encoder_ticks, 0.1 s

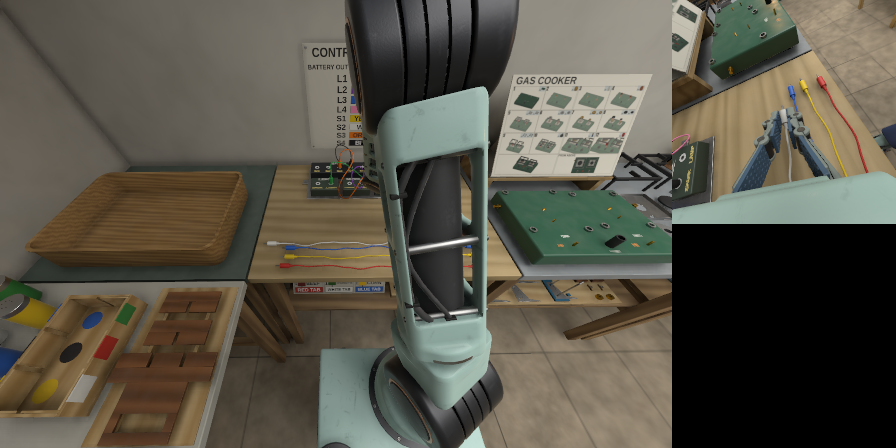R joints -31 25 -30 126 -52 50 -38, 409 -181 66, 0 -76 -65, -99 9 -10, 12. Torso joints 292. Base. Camera -3 134 564, 65 0 -76, -1 -100 0
1695,2331,1706,3480,1453,2612,1614,12,292,0,0,2048

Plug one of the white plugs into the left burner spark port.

1700,2300,1731,3421,1549,2657,1600,0,292,0,0,2048
